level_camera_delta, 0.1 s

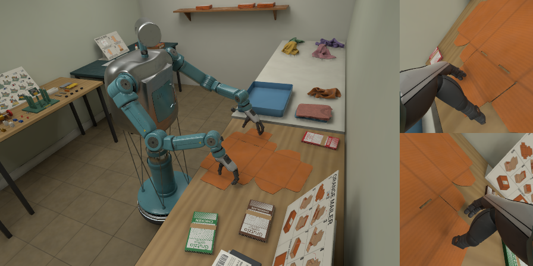R 51 893 936, -17 98 8, 78 19 -60, 66, tips 15 7 124, 21 88 126, 4 87 125. L 241 892 1340, -8 99 10, -79 -13 60, 96, tips 15 12 123, 21 -106 124, 4 -106 125. Base. Camera 1686, -5 55 83, 100 9 0

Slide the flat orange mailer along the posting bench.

R499511504501500500501t500500500i500500500m500500500 L500514500500500500500
